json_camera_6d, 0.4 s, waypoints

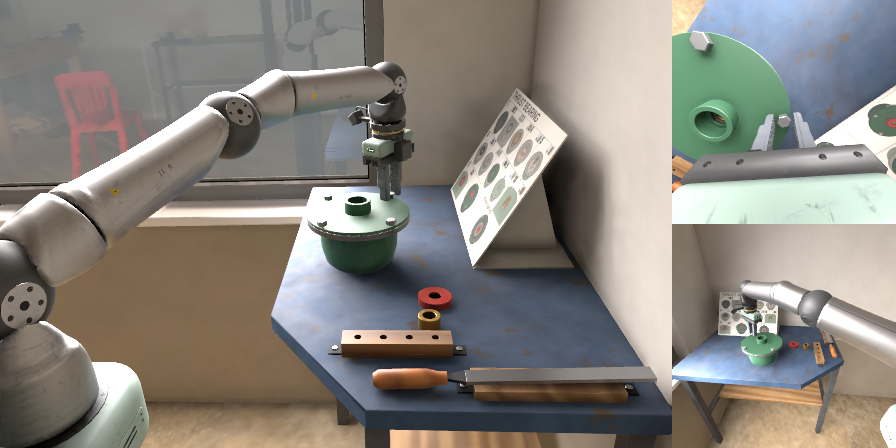R 112 -66 1170, 8 90 43, 66 -37 65, 27. Camera 553, -5 -91 -41
{"arm": {"position": [0.112, -0.066, 1.170], "rotation": [-0.745, -0.237, 0.623, 0.662, -0.371, 0.651], "gripper": 0.027}}

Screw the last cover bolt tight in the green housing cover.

{"arm": {"position": [0.112, -0.066, 1.171], "rotation": [-0.977, 0.159, -0.145, -0.199, -0.412, 0.889], "gripper": 0.027}}
